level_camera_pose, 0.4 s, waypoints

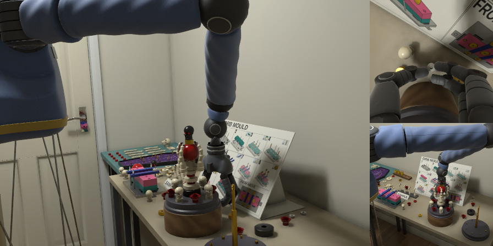R 88 479 1277, -1 100 1, 80 1 -60, 7, tips 0 -17 159, 15 15 161, -15 9 159. Base. Camera 505, -1 15 99, 100 5 0
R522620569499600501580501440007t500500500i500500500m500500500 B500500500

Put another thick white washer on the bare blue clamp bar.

R515607579499600500586501450000t500502499i500496498
